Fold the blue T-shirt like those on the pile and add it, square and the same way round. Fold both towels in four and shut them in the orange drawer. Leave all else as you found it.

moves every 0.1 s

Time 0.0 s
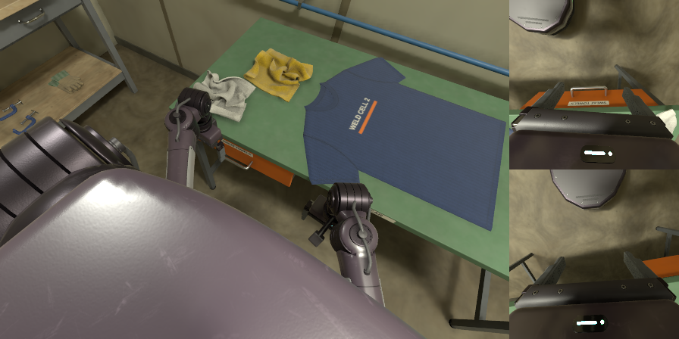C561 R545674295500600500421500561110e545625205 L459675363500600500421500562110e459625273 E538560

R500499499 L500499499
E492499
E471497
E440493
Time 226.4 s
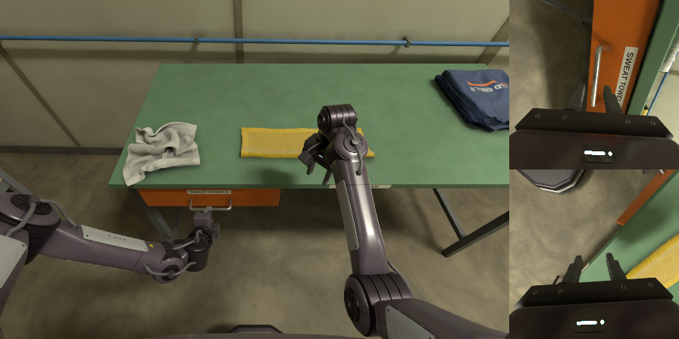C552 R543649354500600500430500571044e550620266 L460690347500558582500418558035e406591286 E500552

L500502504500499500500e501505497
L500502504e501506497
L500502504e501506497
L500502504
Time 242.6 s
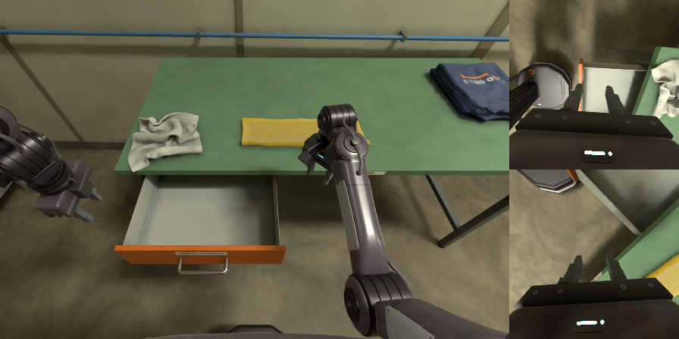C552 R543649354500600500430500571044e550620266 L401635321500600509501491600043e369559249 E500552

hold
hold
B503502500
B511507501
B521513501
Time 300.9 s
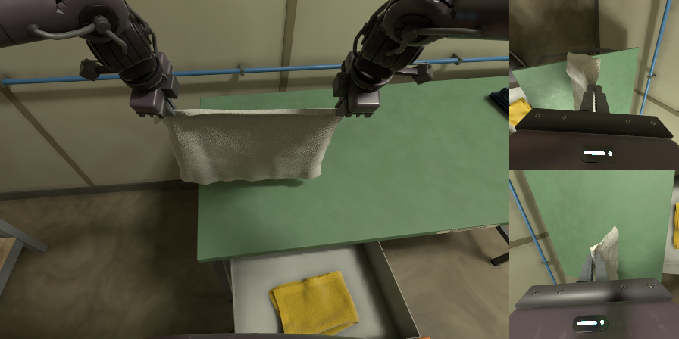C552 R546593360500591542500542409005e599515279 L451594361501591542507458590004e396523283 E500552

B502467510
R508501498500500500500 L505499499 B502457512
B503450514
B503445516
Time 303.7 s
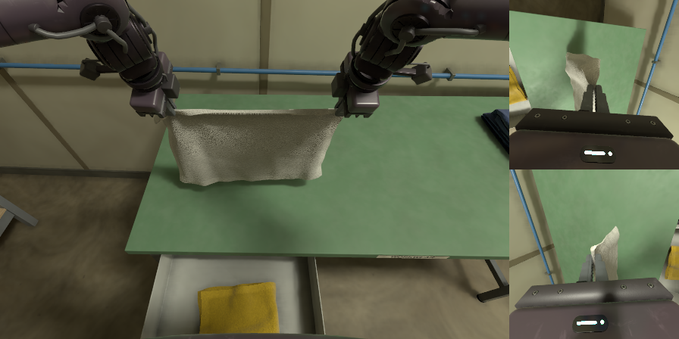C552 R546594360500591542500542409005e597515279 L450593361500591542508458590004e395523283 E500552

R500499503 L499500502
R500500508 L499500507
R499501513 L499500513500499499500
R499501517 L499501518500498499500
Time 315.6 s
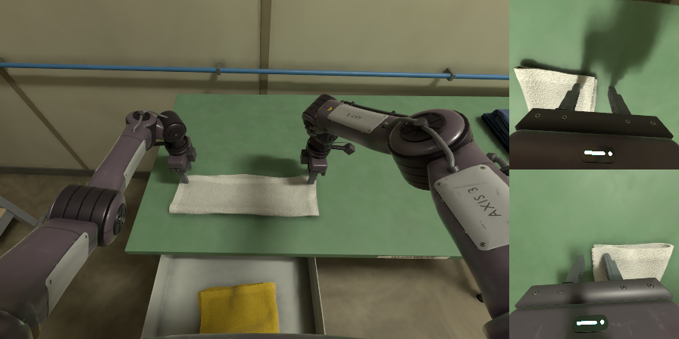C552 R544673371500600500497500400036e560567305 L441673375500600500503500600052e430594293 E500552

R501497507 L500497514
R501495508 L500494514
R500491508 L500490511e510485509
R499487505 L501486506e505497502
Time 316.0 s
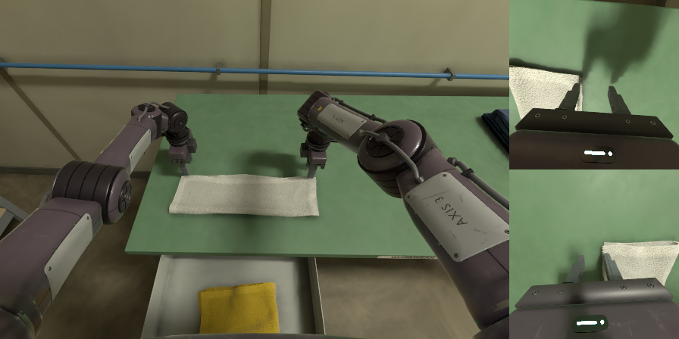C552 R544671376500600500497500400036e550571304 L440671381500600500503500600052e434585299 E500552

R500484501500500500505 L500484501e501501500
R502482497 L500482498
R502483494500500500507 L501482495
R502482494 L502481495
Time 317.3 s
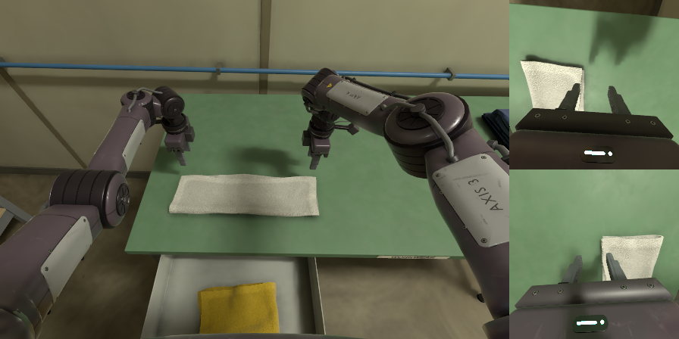C552 R544659376500600500497500400044e556561306 L441659381500600500503500600052e433588297 E500552

R502499494 L501498496
R502498494 L501498495
hold
hold
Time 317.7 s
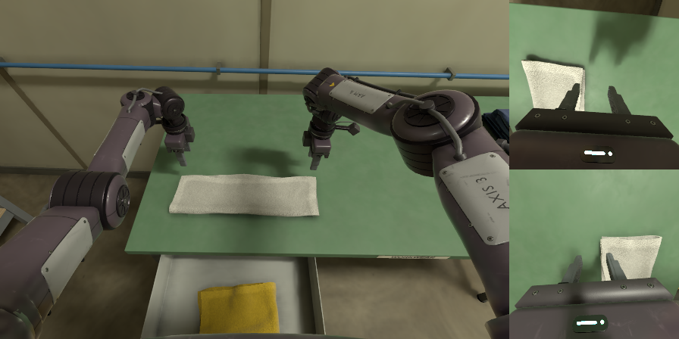C552 R544658376500600500497500400044e558560306 L441659381500600500503500600052e433588297 E500552

R501500496
hold
R500499495500501500500 L500497497
R497498494500503500500 L497495495
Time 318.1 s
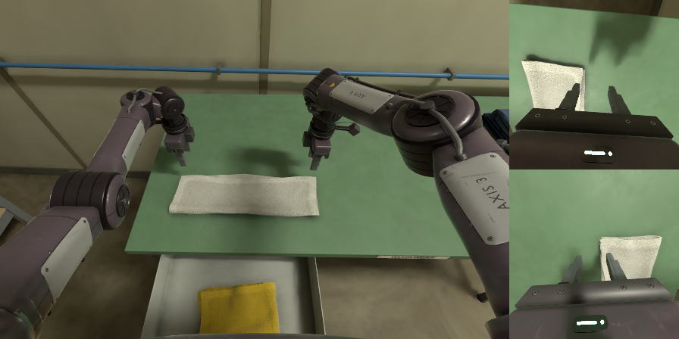C552 R544659375500600499496499400044e559560306 L441658381500600500503500600052e433588297 E500552

R493498493501506500500 L494493494501500500500
R489498491501509500500 L490491492
R486498489500511500503 L487488490501500500497
R483498488500514500500 L484487488502500499500
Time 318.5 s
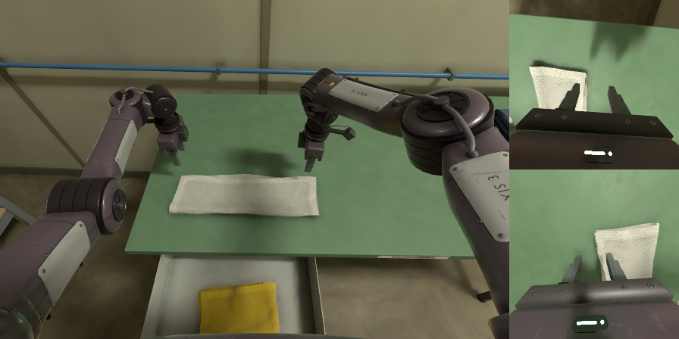C552 R540658373500600500484500401044e561559306 L437655378499600502503499600052e430591295 E500552

R480499487500516500500 L481486486502499499496
R479499488500517500500 L481485485502499500500e500510493
R479499488500517501504 L483485485e507512492
R480499488500516501500 L484487484501500500500e511512493
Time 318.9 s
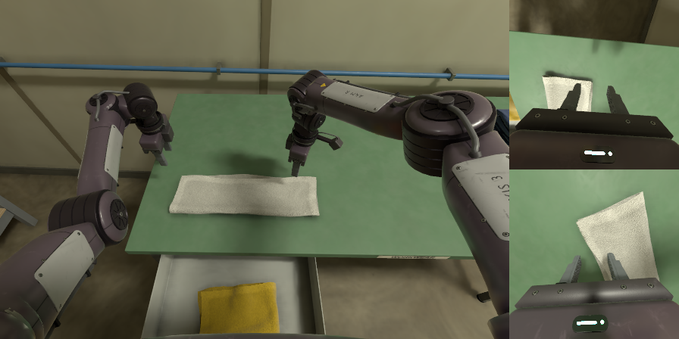C552 R531658369500600500459500409049e561560306 L428650373500600505502495600048e431597291 E500552

R481499489500516500500 L484488483502500500500e513512493
R480499489500517500500 L484489482502499500500e516512492
R480499489500517500503 L484490482502499500497e516511492
R481499489500516500500 L485491481e513510492
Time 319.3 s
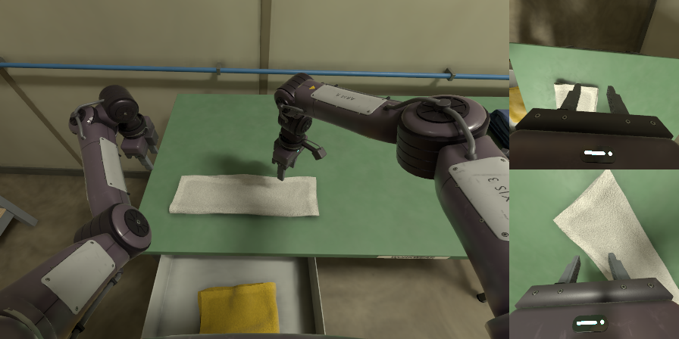C552 R521658365500600500437500422052e559562306 L420645366501600508501492600048e440603287 E500552

R481499490500516500500 L486492480501500501500e510511490
R481500490500516501500 L486493480e507512487
R481501490500517501503 L487495479501500500500e504514485
R481501491500517500500 L487495479e503514484
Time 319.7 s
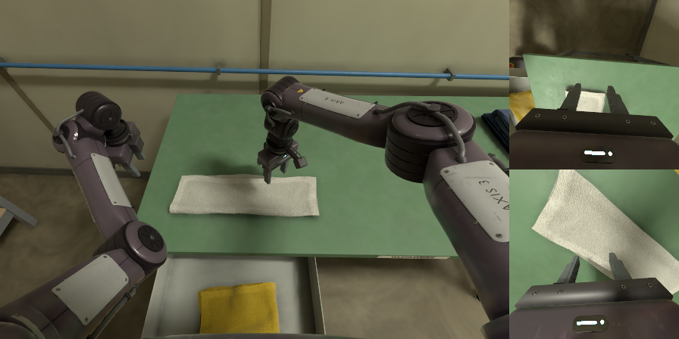C552 R513659361500600500420500441055e556564306 L414643358500600510501490600048e446609281 E500552

R481502491500516500500 L487495478501500500500e503513484
R481503491500516500500 L486495477502500500500e502512484
R481504492500517500500 L487495476e502511484
R482504491500517500500 L488496475e501511484
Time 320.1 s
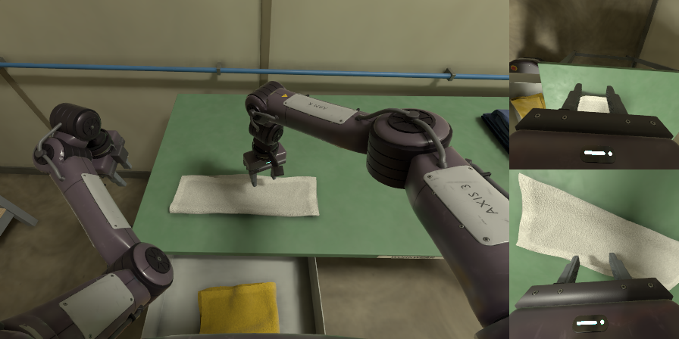C552 R504660358500600500407500463055e550567305 L408641348501599512501488599045e448615274 E500552

R483504492500516500504 L489497474501500501500e501510483
R483506492500516500500 L489497474e501510483
R483506492500516500500 L490497475501500500500e501509485
R486504494501513501500 L491498477e501507487
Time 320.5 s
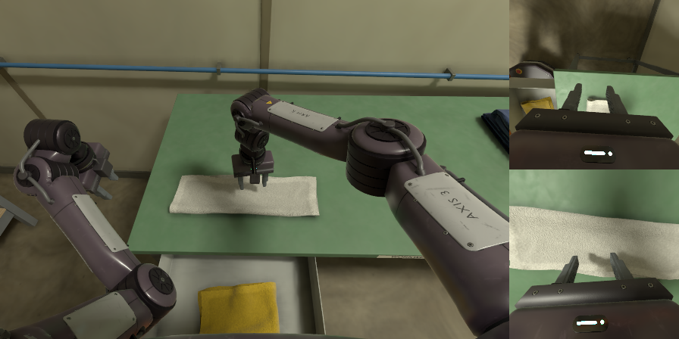C552 R495663355501600500401500487059e543570304 L402640337500599513501487599045e450619266 E500552

R489503495501510501500 L493499481e500505489
R493503496500508500500 L496499486e500503492
R496501497500505500500 L498499491501500500500e500502495
R499500497500502500500 L500499495e499501498
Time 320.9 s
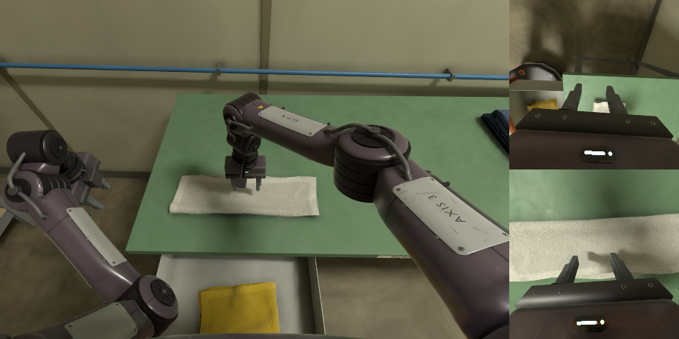C552 R491664354500600500400500500059e539571303 L400640331501599514501486599045e451621262 E500552

Le498501500
R501499498 L501499499
hold
hold
hold
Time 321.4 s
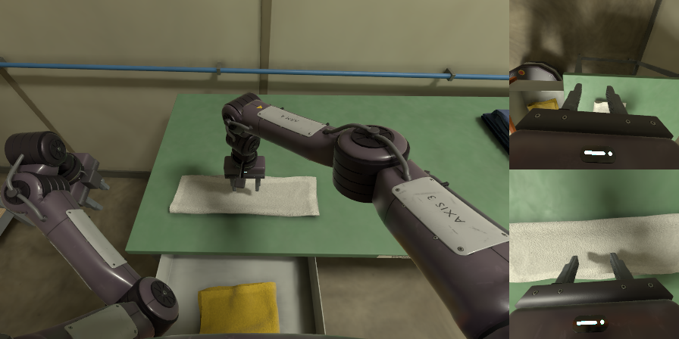C552 R491664354500600500400500500059e539571303 L400640331501599514501486599045e451621262 E500552

hold
R502499500 L501499500
L501499501
R502499499
hold
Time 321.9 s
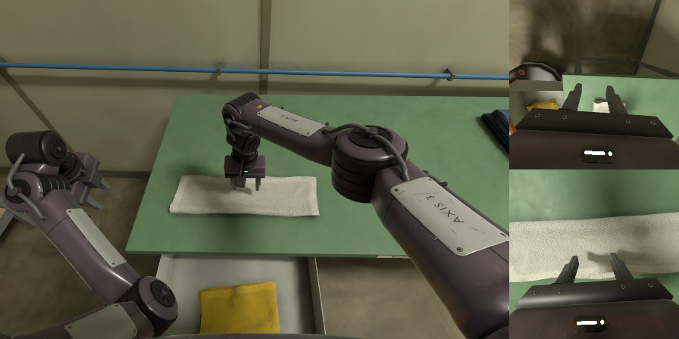C552 R491664355500600500400500500059e538571303 L400640332501599514501486599045e451621262 E500552

hold
hold
R501503498 L501499499
R501508499
R501514499
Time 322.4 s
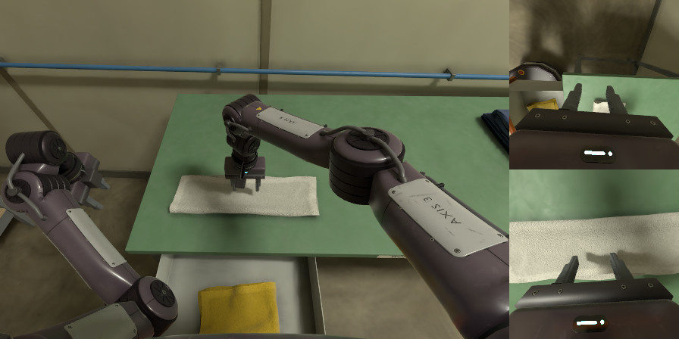C552 R491666355500600500400500500059e537572302 L400640332501599514501486599045e451621262 E500552

R501517499
R501514498
R501510498
hold
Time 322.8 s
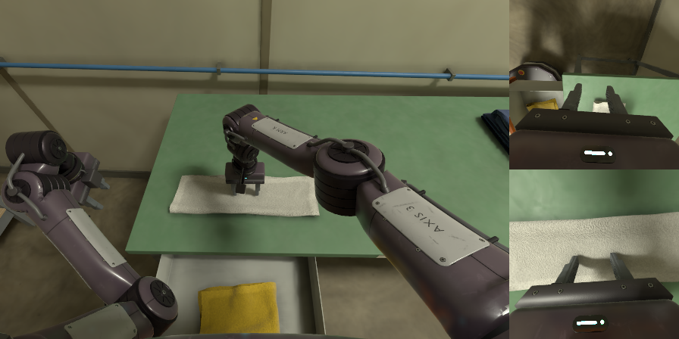C552 R491673355500600500400500500059e531576299 L400640332501599514501486599045e451621262 E500552

hold
R502499497
R502499497
hold
R501499497
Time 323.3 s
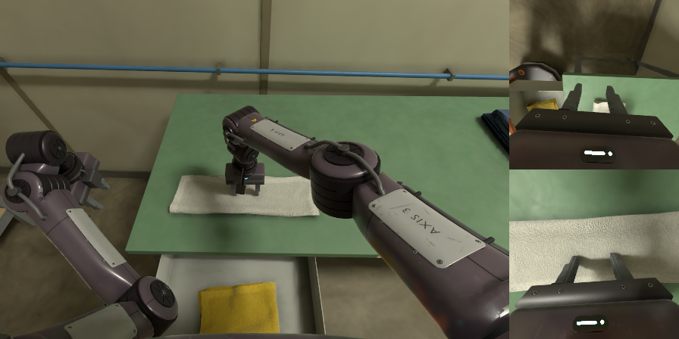C552 R491673355500600500400500500059e530576299 L400640332501599514501486599045e451621262 E500552

R502501497
R502501497
hold
R502500497
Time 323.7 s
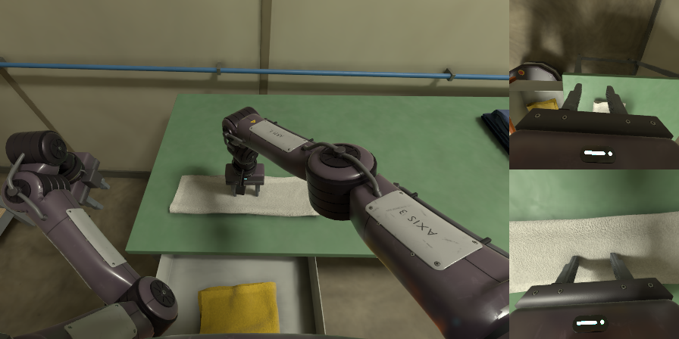C552 R491674355500600500400500500059e529576299 L400640332501599514501486599045e451621262 E500552

R502501497
hold
R502500497
R502501497
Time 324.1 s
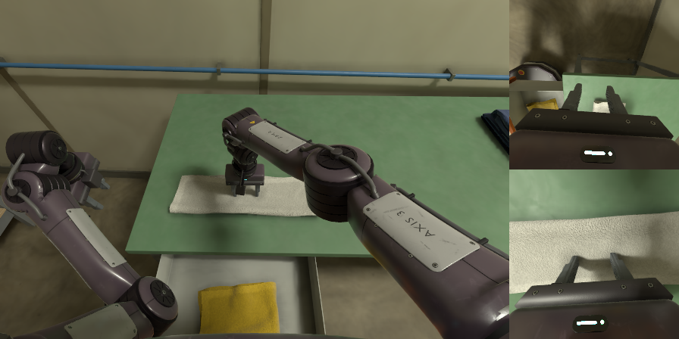C552 R491675356500600500400500500059e528577298 L400640332501599514501486599045e451621263 E500552

R502501497500500500490
R502501497500500500490
R502501497500500501490
R502502497501500501490
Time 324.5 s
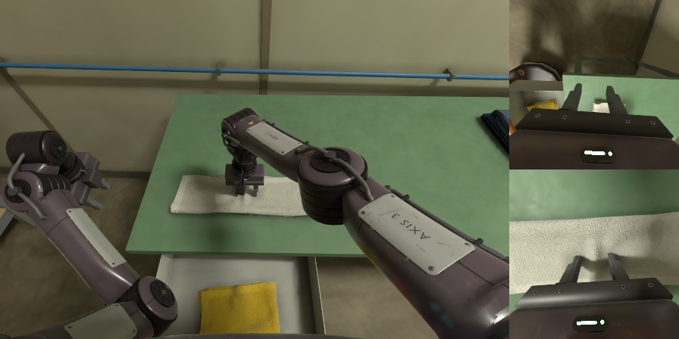C552 R491675356500600500400500500049e527577298 L400641332501599514501486599045e451621263 E500552

R503502497501500500490
hold
R502501496500500500490
R502501496500500500490
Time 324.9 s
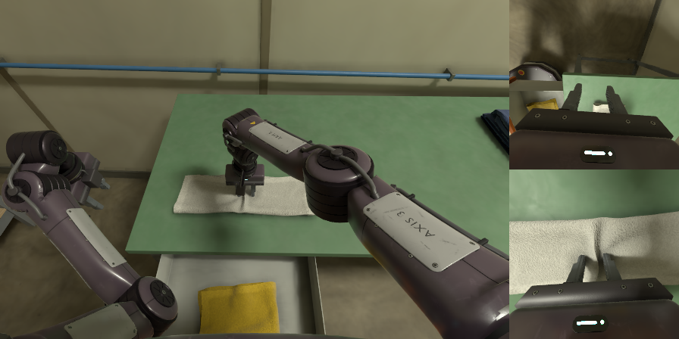C552 R491675356500600501400500500030e529577299 L400640332501599514501486599045e451621263 E500552

R502501496500500500490
hold
hold
hold
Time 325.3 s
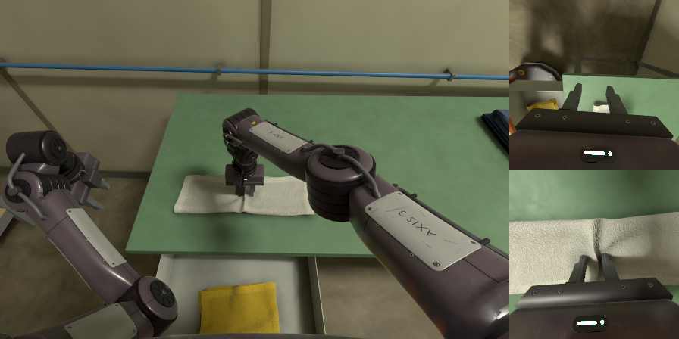C552 R491675356500600501400500500022e529577299 L400640332501599514501486599045e451621263 E500552

R503501497499500500497
hold
R502501496500500500490
R502501496501500500490
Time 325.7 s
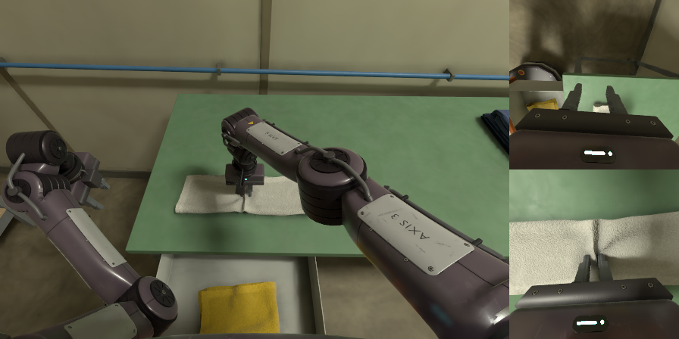C552 R491675356500600500400500500013e527577298 L400641332501599514501486599045e451621263 E500552

R503501497500500501493
R503501497500500501494
R502501496500500500495
R502501496500500500495
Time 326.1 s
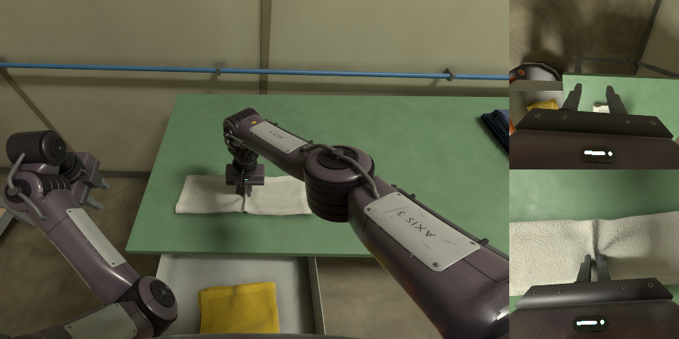C552 R491675356500600500400500500010e528577298 L400640332501599514501486599045e451621263 E500552

R502501496500500500495
hold
hold
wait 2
R502500496 L501497499
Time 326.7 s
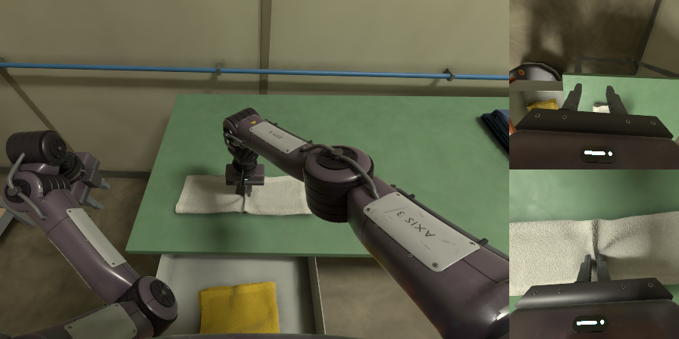C552 R491675356500600500400500500009e528577298 L400640332501599514501486599045e451621263 E500552

R502494496e495495497 L501492499e498492501
R502486496e494487497 L501485499e498484501
R502479496e498480499 L501479499e498479501
R503473496e504477502 L501474498e498478503
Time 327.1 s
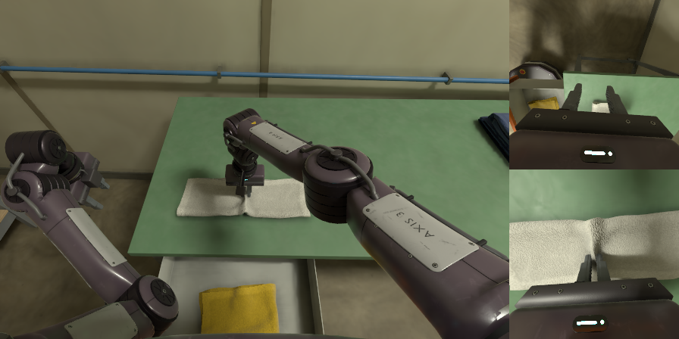C552 R491675355500600500400500500009e529577298 L400640332501599514501486599045e451621263 E500552

R503471497e504477503 L501472498e497478504
R503476497e500479500 L501476499e497480502
R502479497e496481498 L501480499e497480501
R502480497e494481497 L501482499e497480500
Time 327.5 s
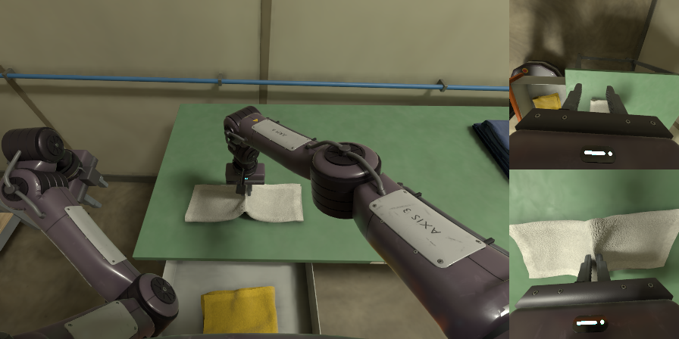C552 R491674356499600500400499500009e531576299 L400638332501599514501486599045e451620263 E500552

R502480496e494480498 L501481499e497480500
R502478496e496480499 L501479498e497480501
R502477497e497481499 L501478498e497480501
R502480497e494482497 L502481499e497480501
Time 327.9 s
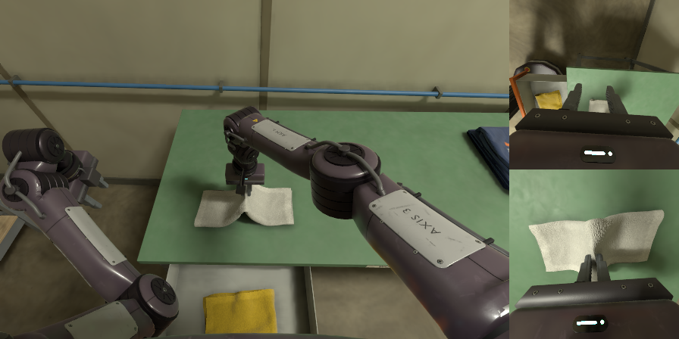C552 R491674356500600500400500500009e531575299 L400639331501599514501486599045e452619263 E500552

R502486496e486484493 L501486499e496481498
R502493496 Le496489498
hold
L501499499
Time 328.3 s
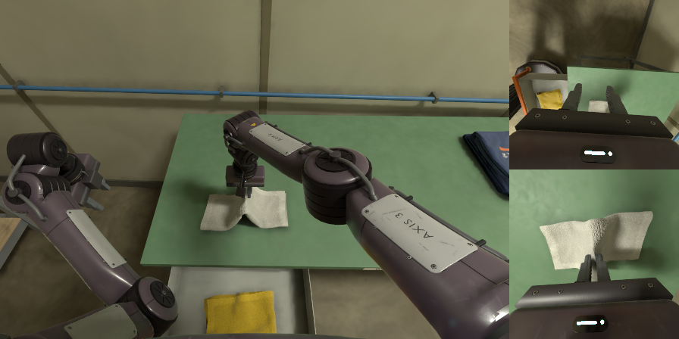C552 R491676355500600500400500500009e528578298 L400641332501599514501486599045e451621262 E500552

hold
hold
hold
hold
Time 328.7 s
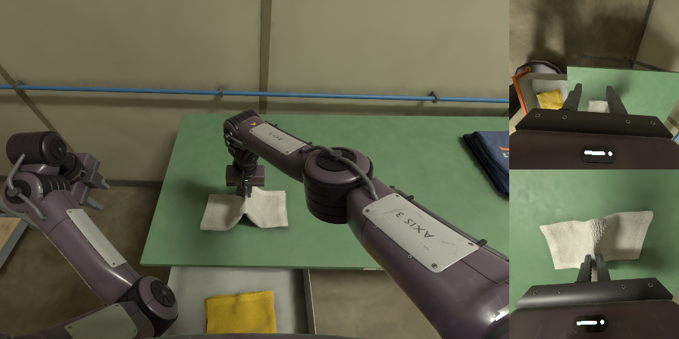C552 R491676355500600500400500500009e528577298 L400641331501599514501486599045e451621262 E500552

hold
hold
hold
R502494496
R502488496
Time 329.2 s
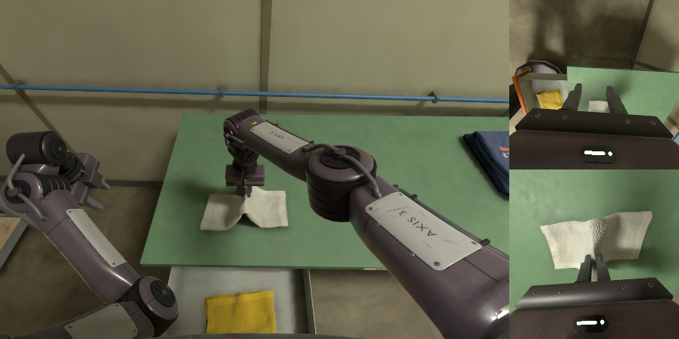C552 R491675355500600500400500500009e530577298 L400641332501599514501486599045e451621262 E500552

R503482496
R503478496
R502473496
R501469496
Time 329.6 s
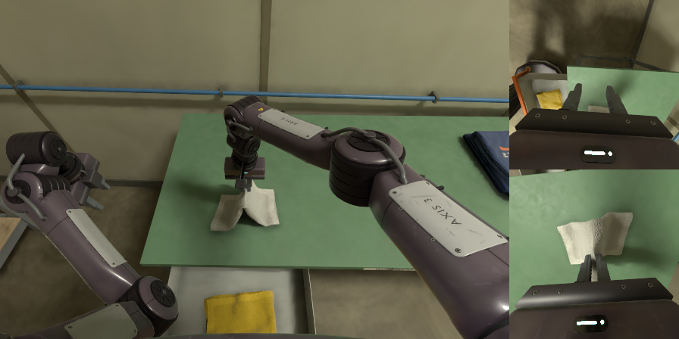C552 R491665355500600500400500500009e538573302 L400641331501599514501486599045e451621262 E500552

R502468496
R502468497
R502472497
R501477497e500486503
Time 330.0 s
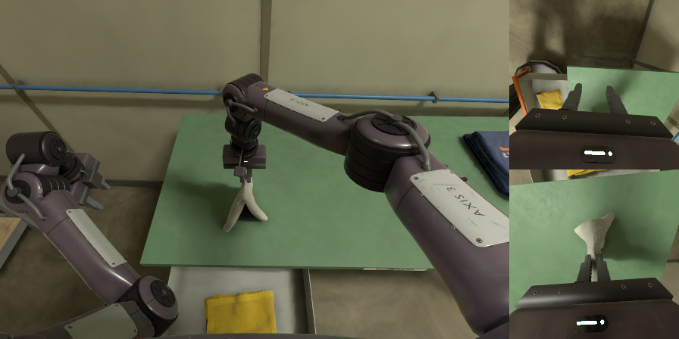C552 R491652354499600500400499500009e543567305 L400641332501599514501486599045e451621262 E500552

R501482498500500499500e497486501
R501487498e495489501
R501493497
hold
